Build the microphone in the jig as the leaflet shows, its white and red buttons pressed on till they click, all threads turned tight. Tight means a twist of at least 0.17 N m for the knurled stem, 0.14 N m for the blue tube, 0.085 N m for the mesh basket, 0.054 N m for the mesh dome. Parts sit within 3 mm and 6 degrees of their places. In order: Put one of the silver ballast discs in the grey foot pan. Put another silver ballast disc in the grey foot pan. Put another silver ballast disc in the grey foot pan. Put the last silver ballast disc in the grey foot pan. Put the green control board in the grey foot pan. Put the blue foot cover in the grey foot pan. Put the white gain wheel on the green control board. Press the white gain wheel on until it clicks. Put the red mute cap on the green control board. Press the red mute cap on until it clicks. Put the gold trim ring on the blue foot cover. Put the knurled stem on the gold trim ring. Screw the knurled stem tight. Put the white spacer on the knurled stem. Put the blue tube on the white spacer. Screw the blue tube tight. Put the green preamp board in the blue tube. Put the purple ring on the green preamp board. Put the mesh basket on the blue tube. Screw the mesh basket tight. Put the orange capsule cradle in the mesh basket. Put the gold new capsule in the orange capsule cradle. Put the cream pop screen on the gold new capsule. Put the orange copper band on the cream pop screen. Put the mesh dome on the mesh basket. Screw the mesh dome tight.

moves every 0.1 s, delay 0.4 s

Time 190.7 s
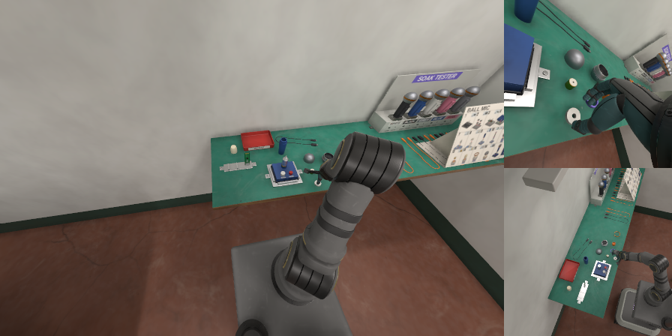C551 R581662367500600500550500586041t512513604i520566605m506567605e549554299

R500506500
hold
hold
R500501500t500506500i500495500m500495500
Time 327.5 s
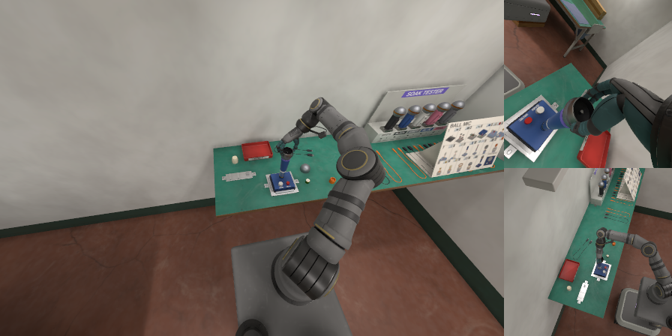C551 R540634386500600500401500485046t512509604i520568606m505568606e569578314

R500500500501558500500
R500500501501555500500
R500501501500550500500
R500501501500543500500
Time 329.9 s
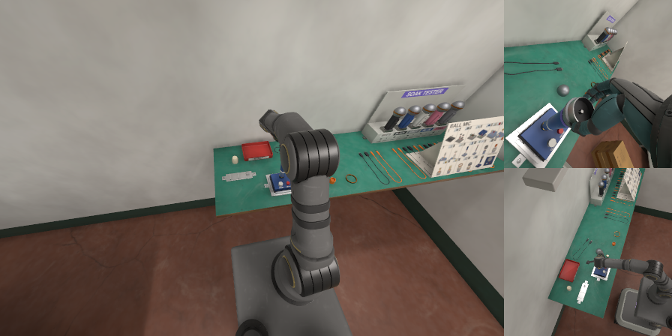C551 R541635386500600500596500528045t512510604i520568605m505568606e526556305

hold
hold
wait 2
Rt503511499i499494500m500496499
Rt503512499
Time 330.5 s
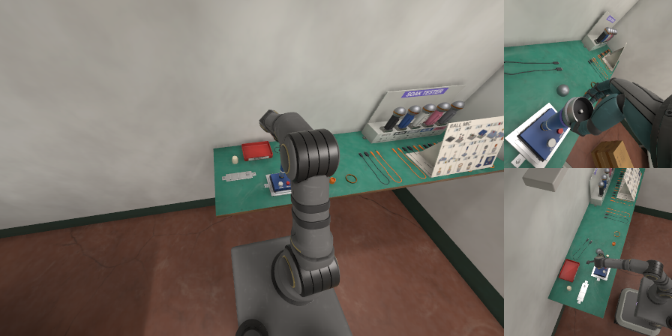C551 R541635386500600500596500528045t513509604i520568605m505568606e526556305

hold
R501500500500501500500
R501500500500507500500
R501500500500514500500
R500500501500518500500
R500500501500519500500
R501500500500519500500
R501500500500519500500
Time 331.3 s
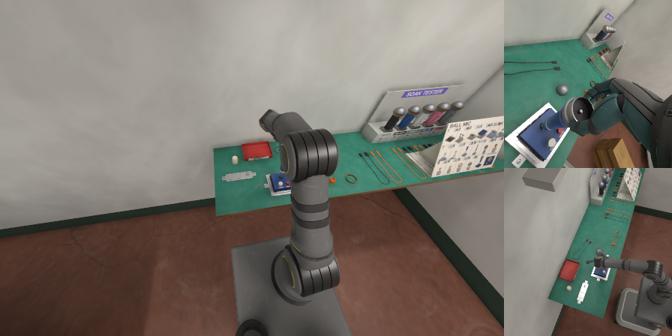C551 R541635386500600500598500521045t513510604i520567606m505567605e526557306

R501500500500519500500
R501501501499519500500
R501501501499513500500t507512499
hold
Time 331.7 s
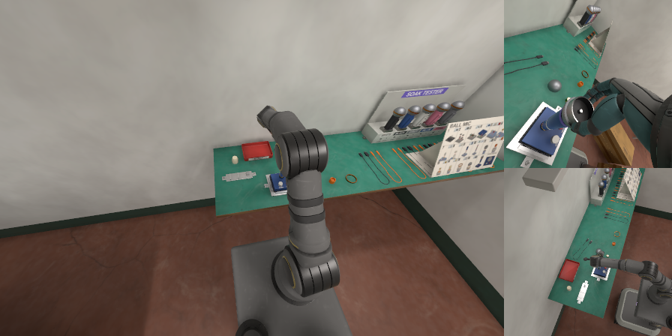C551 R541635386500600500600500497044t511510604i520567606m505567605e524560311

hold
hold
hold
Rt504505500i499497500m500499500
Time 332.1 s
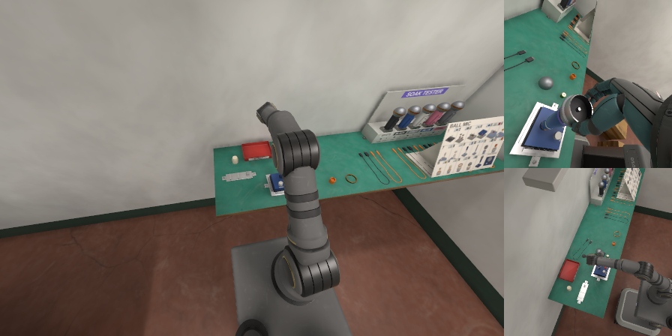C551 R541635386500600500598500480043t511511604i520568606m505565605e523564315

Rt499500500i500499500m500500501
Rt500499500i500501500m500501500
Rt500499500i500502500m500502500
Rt502499500i500503500m500503499
Rt502498500i500504500m500504500
Rt502495500i500505500m500507500
Rt502495500m500506500
Rt501498500
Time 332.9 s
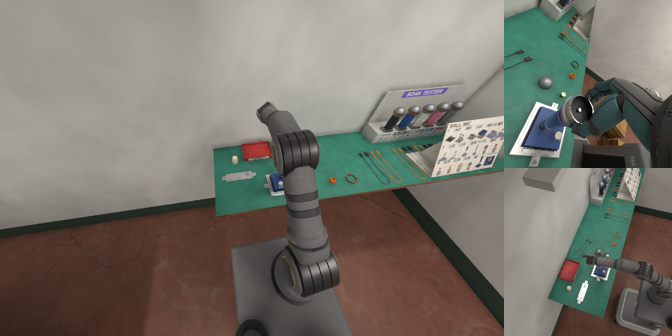C551 R541635386500600499598500480048t510508604i520569606m505567605e523564315

hold
hold
hold
R500499500t500507500i500497499m500495500
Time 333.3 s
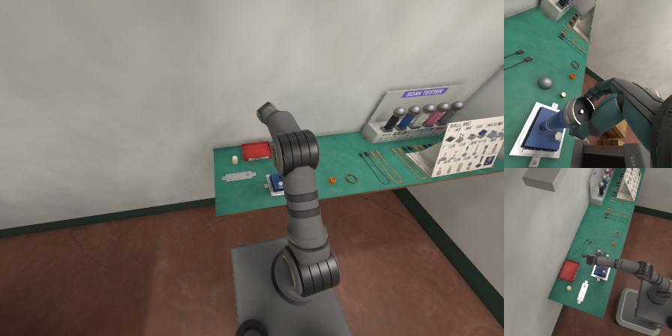C551 R541635386500600499598500480058t512503604i520574606m505574605e523564315

hold
Rt500507500i500496499m500495500
R501499500500499500500t500501500i500494500m500495500
Ri500494500m500495500
Rm501500500
R501499500500499500500t500505500i500500501m501500500
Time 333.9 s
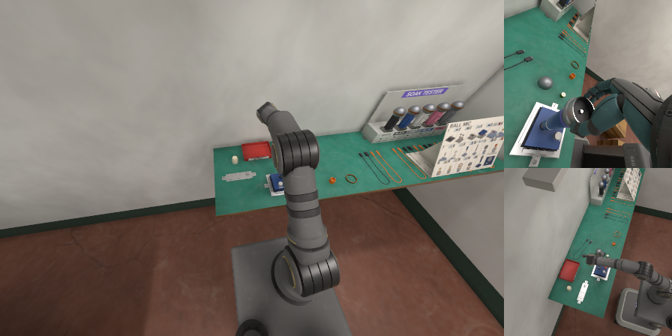C551 R541635386500600499598500480049t512509604i520571605m505569605e523564315

Rt501511500i500499501m500499500
R500500500500499500500t501514499i499497500m500496499
R500500500500499500500t501512499i499495499
Rt500511499i499494499m500494499
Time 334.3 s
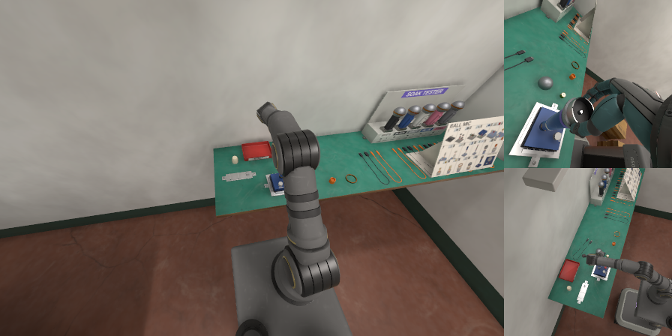C551 R541635386500600500598500481047t512508604i520567605m506568605e523564314

R501500500500501500500
R501500500500510500500
R501500500500520500500
R501500500500523500500
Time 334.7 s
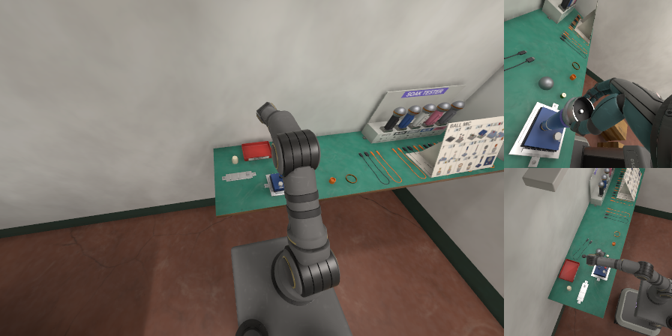C551 R541635386500600500598500482045t513510604i520568605m506568605e523563314

R501500500500520500500
R501500500500513500500t506511499
hold
Rt509511499
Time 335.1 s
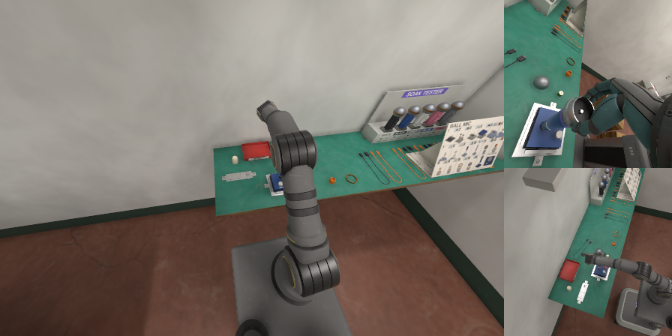C551 R541635386500600500593500464044t509510604i520567605m506568605e523567318

hold
hold
Rt505506500i499498500m499497500
Rt499500500i500499500m500500501
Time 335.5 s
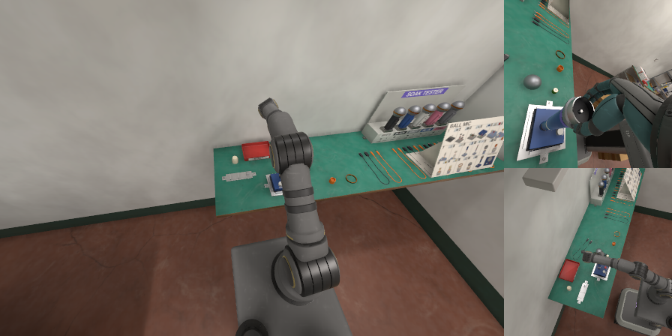C551 R541635386500600500589500454044t508510604i520567605m506567605e523570320

Rt499499500i500501500m500501500
Rt500499500i500502500m500502500
Rt501498500i500503500m500503499
Rt501497500i500503500m500503500
Rt503495500i500505500m500505500
Rt504497500
hold
Rt503500500
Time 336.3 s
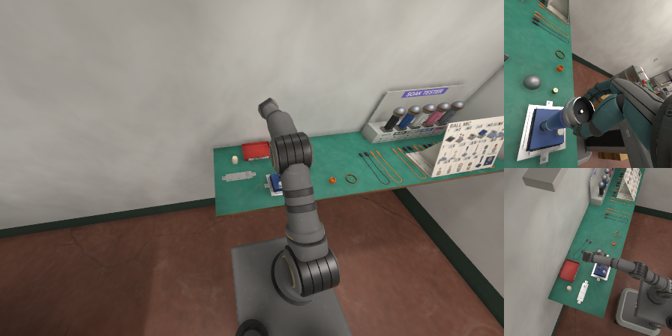C551 R541635386500600500589500454050t507507604i520570605m506571605e523570320

hold
hold
R501490500
R503481500500499500500
R516476500500494500500
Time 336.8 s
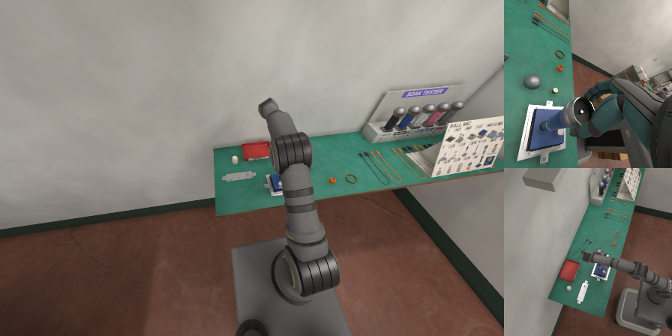C551 R541635386500600500589500454057t512504604i520574605m506574605e523570320

R532479499500487500500
R551489499500480500500
R563502498500476500500
R564521498500475500500
R559538499500476500500
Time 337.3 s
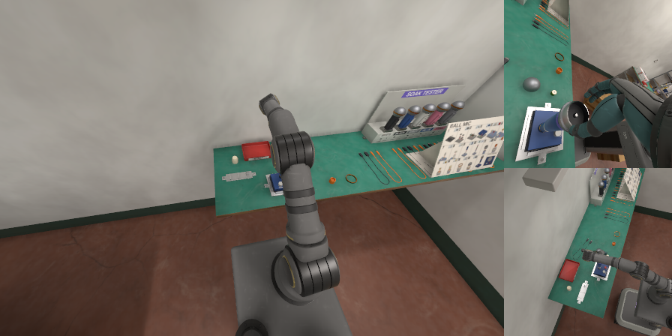C551 R544628386500600500591500458057t512504604i520574605m506574605e525566317

R554549499500477500500e521500500
R552553499500478500500
R551554499501479500500
R551554499501479500500
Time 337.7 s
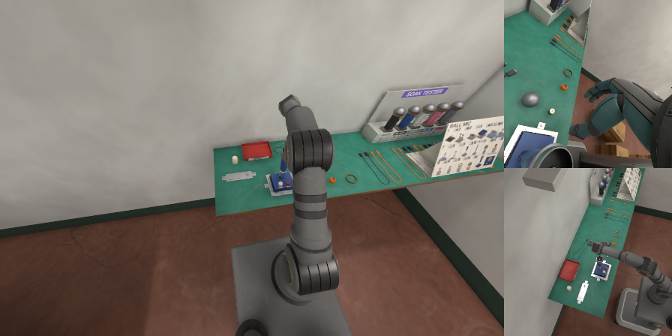C551 R566631386500600500599500486057t512504604i520574605m506574605e532561312

R550555499501479500500
R550554499501479500500
R547551498501481500500
R543546499501483500500
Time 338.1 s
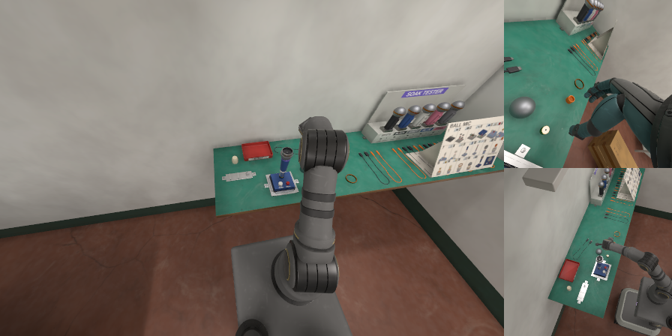C551 R585651385500600499599500514057t512504604i520574605m506574605e540564316

R533535499500487500500
R523525500500491500500
R512513500501495500500
hold
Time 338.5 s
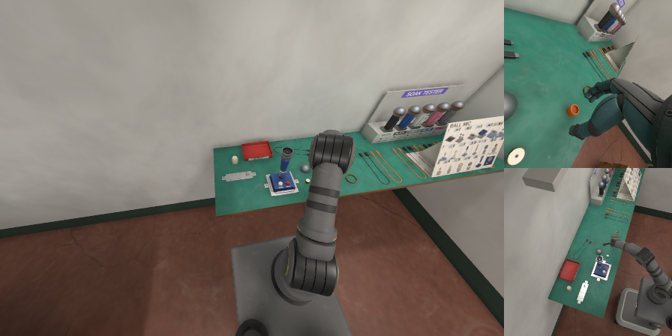C551 R603670385500600499592500539057t512504604i520574605m506574605e550574322

hold
hold
hold
hold
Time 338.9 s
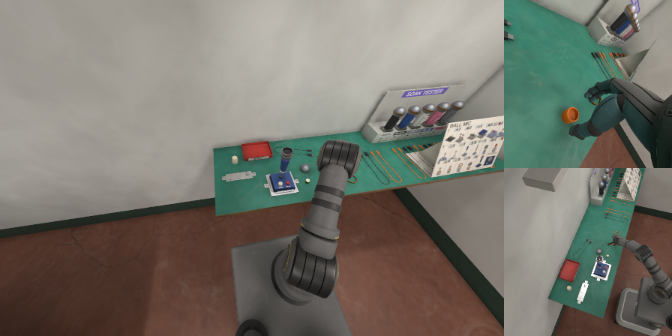C551 R611678385500600500587500549057t512504604i520574605m506574605e555578323

hold
R501505501t500507500i500495500m500495500
R502512501
R502517501i500495500m500495500
R501519500t500504500i500495500m500495500
R500516500t501506500i499497500m500497499
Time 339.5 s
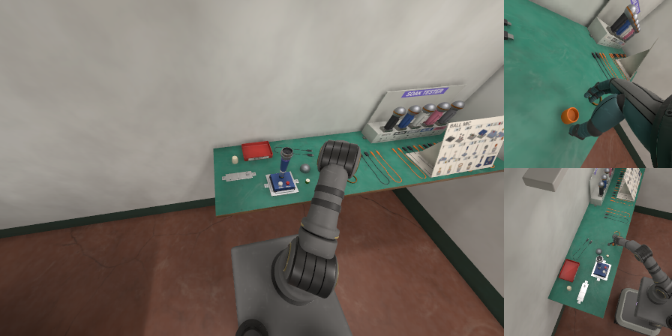C551 R611679385500600500587500549055t512505604i520573605m506574605e555579323

R500513500t500501501i500498500m500498500
Rt500506500i499497500m500497500
Rt501515498i499491499m499492499
Rt500499500i500499500m500499500
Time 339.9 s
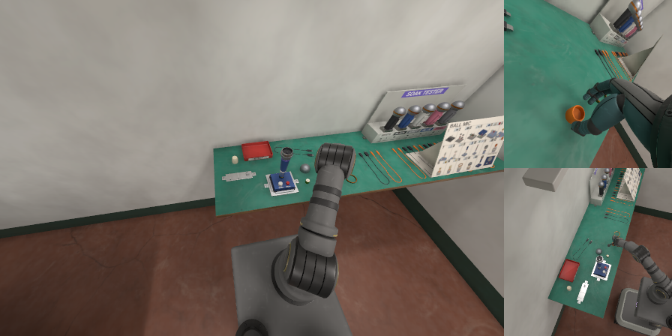C551 R612685385500600500587500549042t513512604i520567605m506567605e554584326

hold
Rt500491501i501505501
R500500500t500502500i500497500m500497500
Ri500495500m500495500
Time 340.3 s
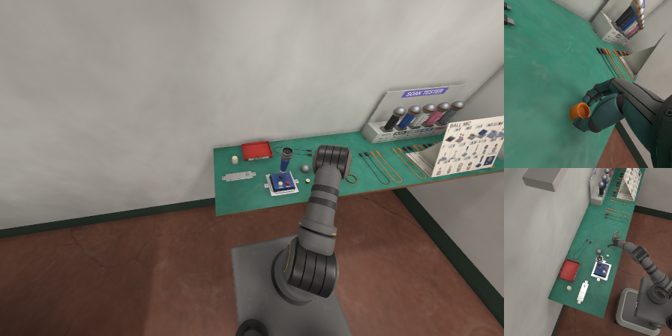C551 R612687385500600500587500549027t513521604i519561605m505562605e554585327

Rt500506500i500494500
Rt500505500i500494500m500495500
Rt500504500i500494500m500495500
Rt500499500i500494500m500495500
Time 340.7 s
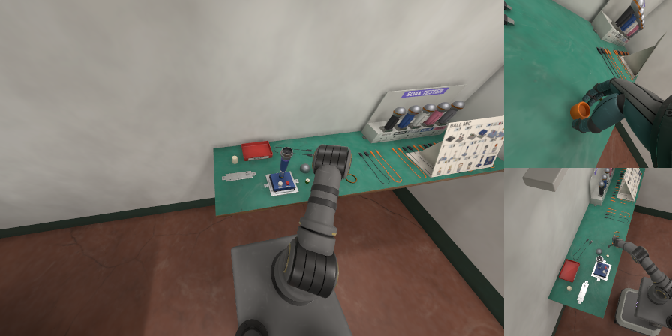C551 R612687385500600500587500549032t513517605i520562605m506562605e554585327

Rt500503499i500498499m500500499
Rt501509498i499498499m500499499
R500499500
R500495500i499497499m500498499
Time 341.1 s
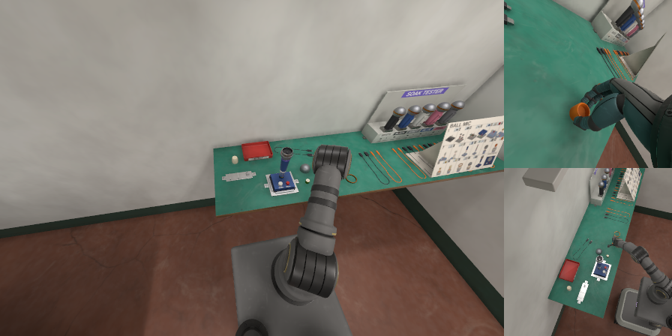C551 R612687385500600500587500549026t513519605i520557606m506558605e554585327

R500489500i500496499m500497499
R500484500
R500483500
R500488500
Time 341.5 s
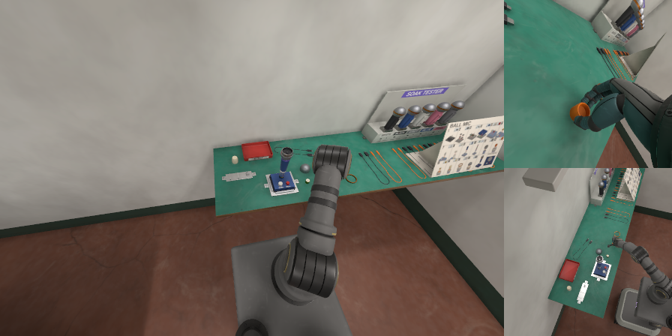C551 R612687385500600500587500549025t513521604i520558605m506559605e554585327

hold
hold
hold
R494493501500497500500
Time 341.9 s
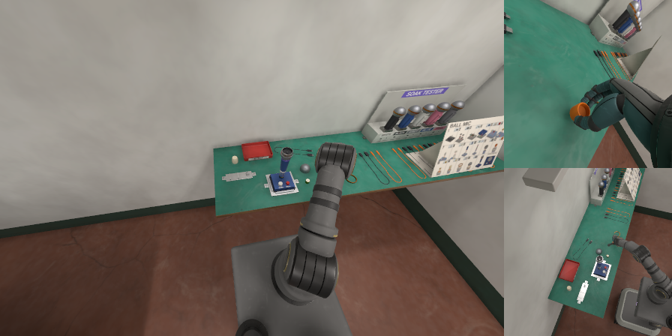C551 R612681385500600500587500549024t513521604i520557605m506558605e555581325

R486486501500494500500
R474475501500490500500
R465466501500487500500
R458458501500483501500e491461472
R453454501500481501500e495461465
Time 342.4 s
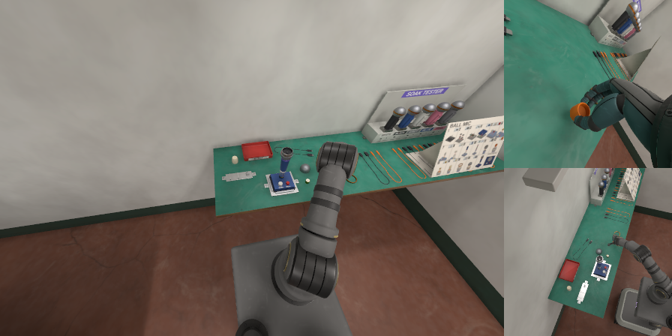C551 R611680385500600500586500551024t513521604i520557605m506558605e554578323

R451451500499480500500e497463461
R450450500499480500500e498467460
R450450501500480500500e499472460
R450450501500480501500e498477462
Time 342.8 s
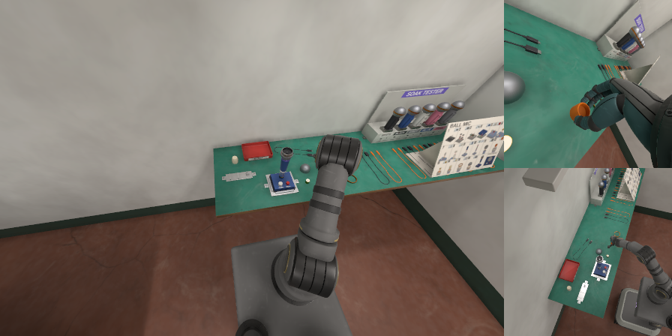C551 R598667385500600500576500566024t513521604i520557605m506558605e550565315

R450450501500480501500e496481465
R450451501499479501500
R448453501500478500500
R446458502500478500500
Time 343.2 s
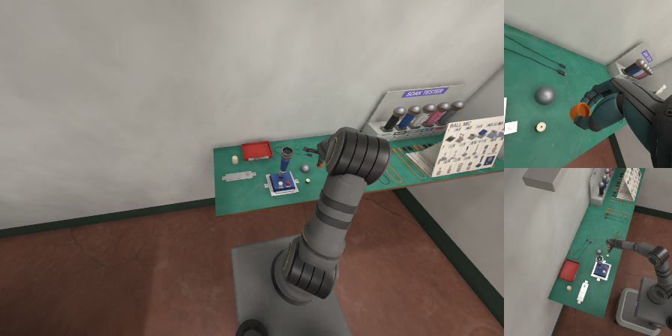C551 R579648386500600501556499583024t513521604i520557605m506558605e548554300

R446470502500477501500
R449484502499478501500
R460496502499484501500
R472501501500490501500
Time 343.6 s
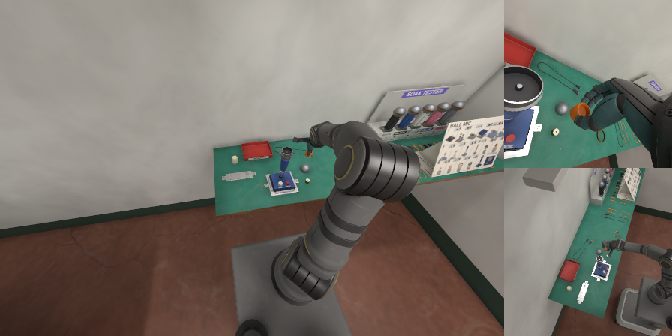C551 R560630386500600501532499595024t513521604i520557605m506558605e545549289

R486502501500495501500
R495501501
hold
hold
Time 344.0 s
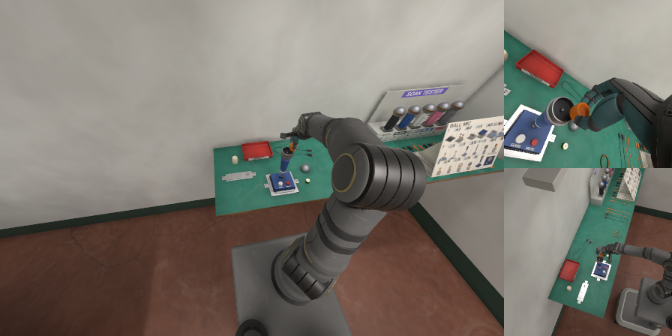C551 R543625386500600500509500600024t513521604i520557605m506558605e543548288

hold
hold
hold
hold
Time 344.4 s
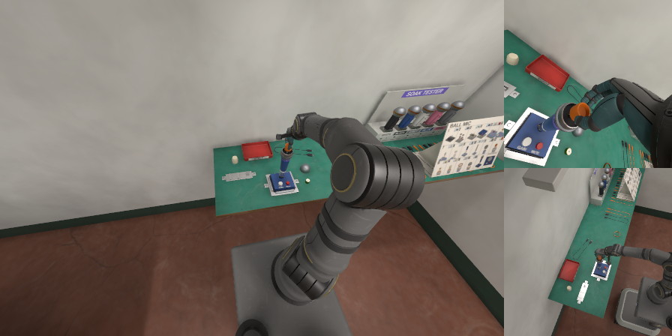C551 R540625386499600500506500600024t513521604i520557605m506558605e543548288

R500506500
R500512500501500500500
R500514500
R500511500
R500508500
R500506500
R501504500
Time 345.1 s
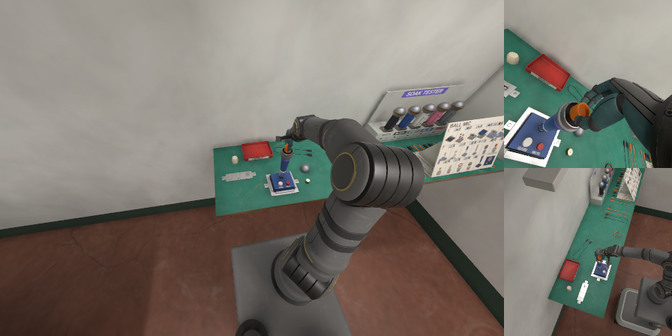C551 R540629386499600501506499600024t513521604i520557605m506558605e544548289

hold
hold
hold
Rt501503500i499498500m500498500
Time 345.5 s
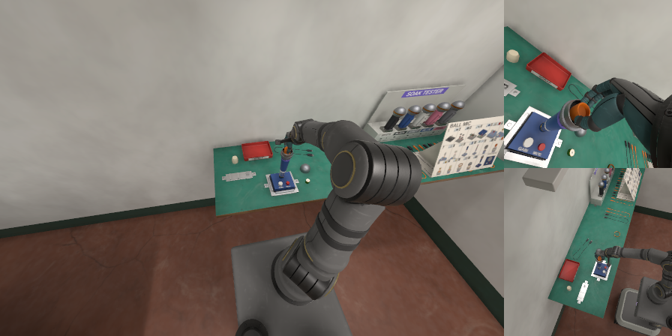C551 R540631386499600501505499600024t513521604i520557605m506558605e544549290

Rt500499500i500499500m500499500
Ri500501500m500501500
Rt500498500i500502500m500502500
Rt500497500i500503500m500503500
Rt500496500i500503500m500503500
Rt500494500i500504500m500503500
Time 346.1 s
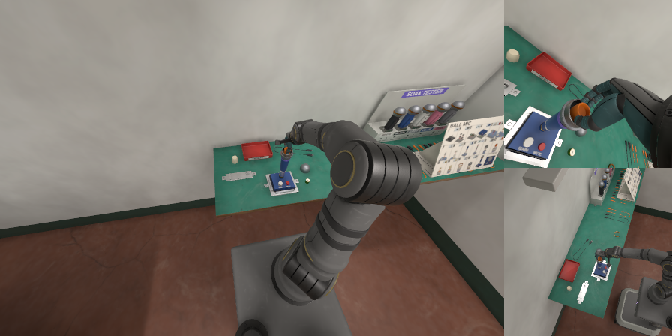C551 R540631386499600501506499600025t513520604i520558606m506559605e544549290

Rt500496500
Rt500498500i500503500
Ri500501500
hold
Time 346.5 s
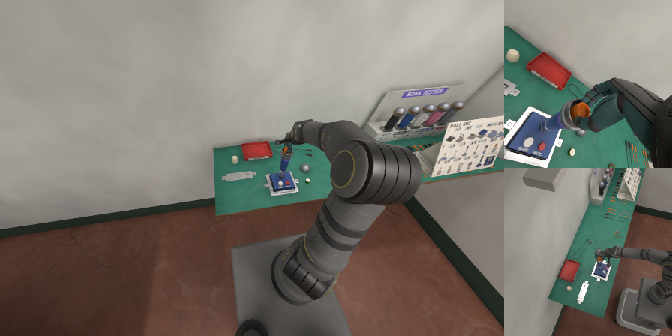C551 R540631386499600501506499600031t513518604i520561606m506562605e544549290

hold
R500493501
R503486501500501500500
R516484499500504500500i500501500
R531491498500508500500
R540512498499509500500
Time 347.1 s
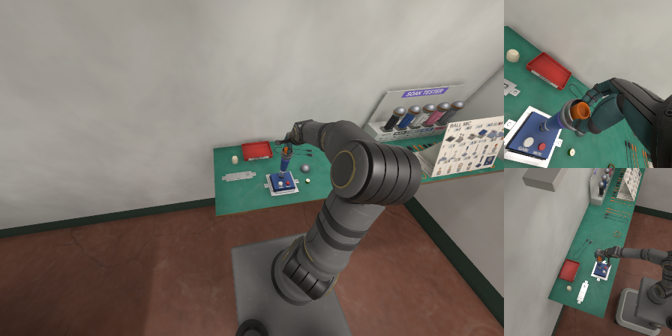C551 R540631386499600501506499600036t513515604i520564606m506563605e544549290

R541532498499509500500
R536549499499508500500
R531556499500508499500
R528559499500507499500
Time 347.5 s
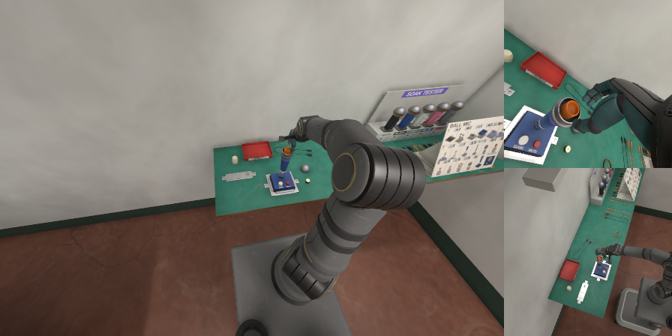C551 R547627386499600501512499599036t513515604i520564606m506563605e545548288

R527559498500506499500i500499500
R527559498500506500500
R527558498500506500500
R525553499500506499500
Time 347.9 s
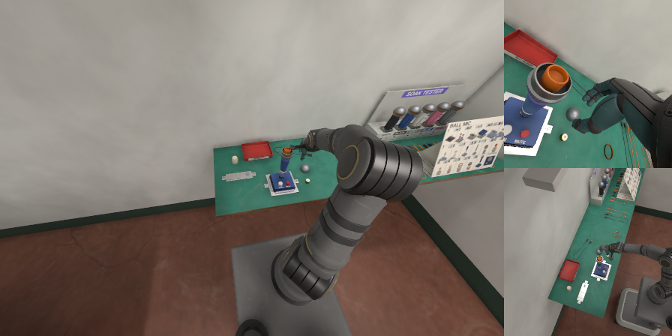C551 R560645385500600500522500597037t513515604i520565606m506564605e549553298

R522546499500505499500
R516534499500504499500
R512523499500503500500
R506512500
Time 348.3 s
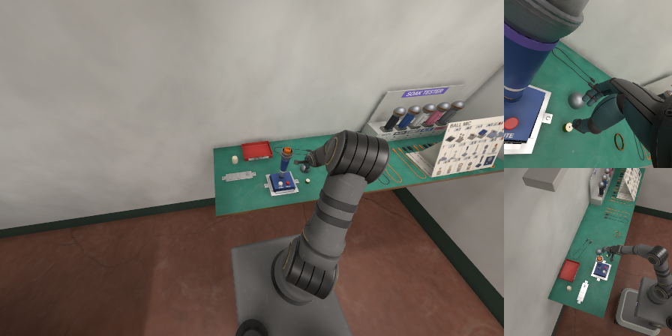C551 R570667384499600500530500595036t513515604i520564606m506564605e549562312

hold
hold
hold
hold
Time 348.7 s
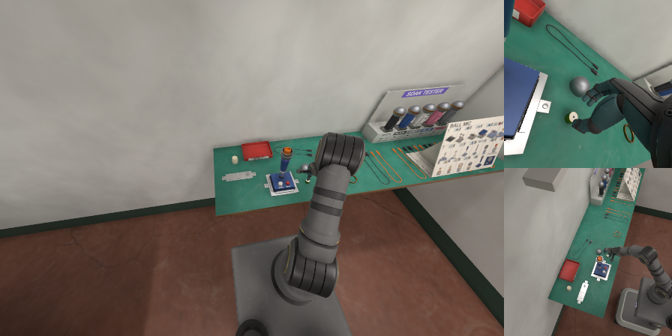C551 R576679384500600500535500594036t513515604i520564606m506564605e549569318

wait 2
R501505500t500502500i499498500m500499500
R502511500t500511499i499494499m499495499
R502517500t500503500i500498500m500499500e494513512
R502518500t501512498i500494499m500494499e493514512
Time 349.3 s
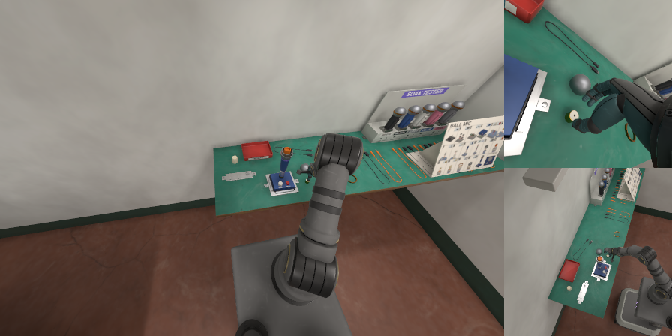C551 R576680384500600500535500594036t513515604i520564606m506564605e549569318

R501516500t500496500i500502500m500501500e495512510
R500512500i500502500e498509507
R500506500t499493501e499505504
Re499502502
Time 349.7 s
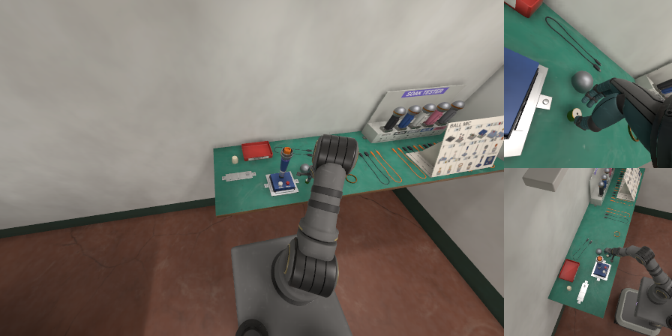C551 R577685384500600500535500594026t513521604i520560605m506560605e548573322

hold
hold
Rt500505500i500495500m500496500
hold
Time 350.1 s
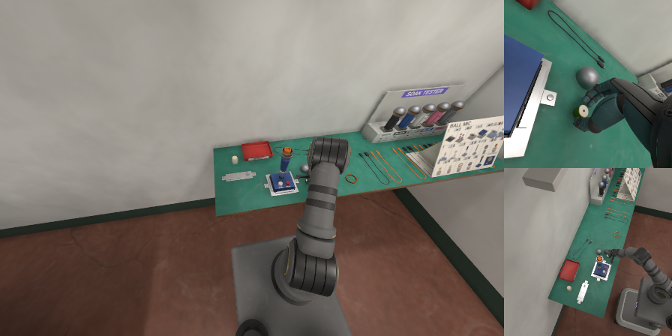C551 R577688384500600500535500594032t513517604i520561605m505562605e547575324

Rt500505500m500496500
Rt500504500i500495500m500496500
Rt500504500i500495500m500496500
Rt500504500i500495500m500496500
Rt500504500i500495500m500496500
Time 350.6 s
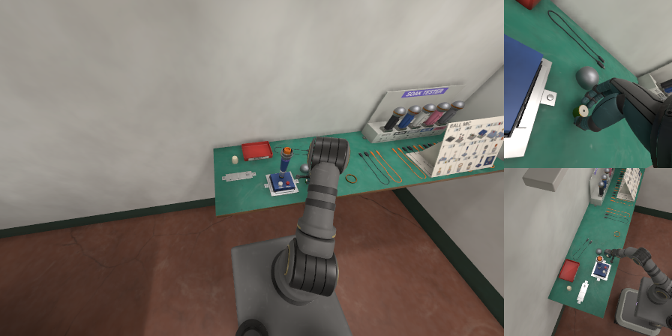C551 R577688384500600500535500594024t513521604i520557605m505558605e547575324

Rt500499500i500501500m500496500
Rt500503499i500498499m500499500
Rt501506498i499497499m500499499
R500497500m500500499
R500492500t500505499
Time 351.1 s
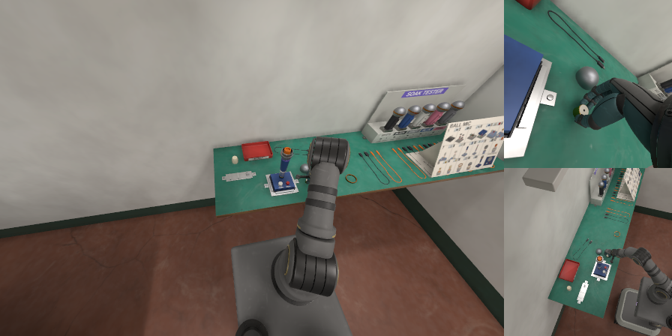C551 R577688384500600500535500594017t513523605i520553606m505554605e547575324

R500487500
R500483500m500498499
R500485500
hold
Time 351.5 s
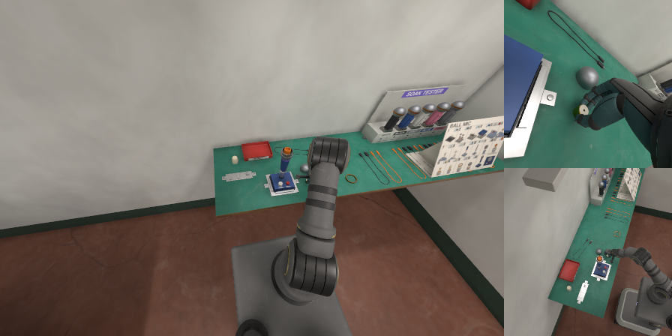C551 R577688384500600500535500594016t513524604i520553606m505554605e547575323

R500497500
hold
Rt501505499m500498500
hold
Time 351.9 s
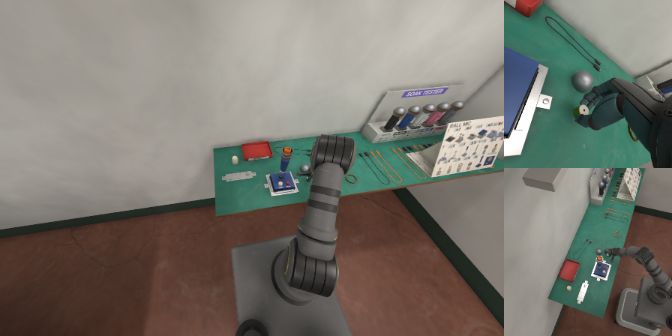C551 R577682384500600500535500594017t512524604i520553606m505554605e548571320

R499496500
R496489501500499500500
R492477501501498500500
R487465501501497500500
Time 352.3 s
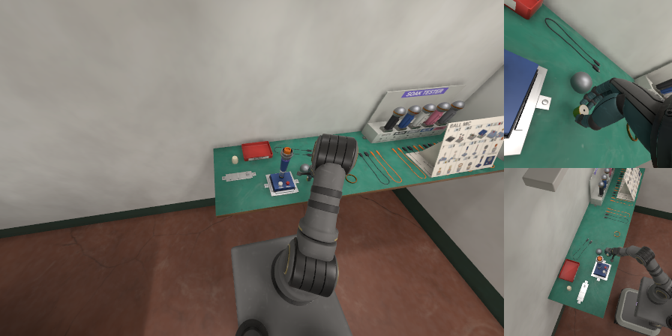C551 R577682384500600500535500594016t512524604i520553606m505554605e548571320

R482454501500496500500
R478446501500495501500i500496499
R477440502500494501500
R476438501500494501500
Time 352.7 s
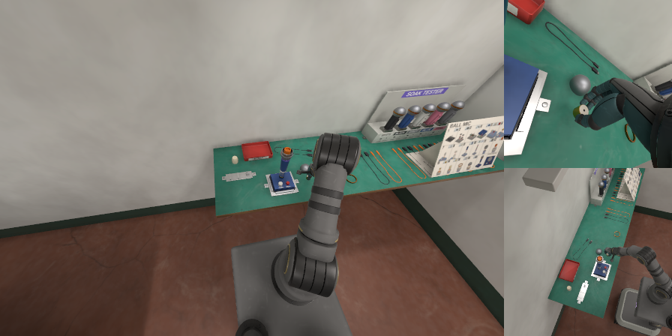C551 R575677384500600501533500594016t513524604i520553606m505554605e547566316

R476438501500494501500
R475439501500494501500
R474440502500494501500
R471442503500493502500
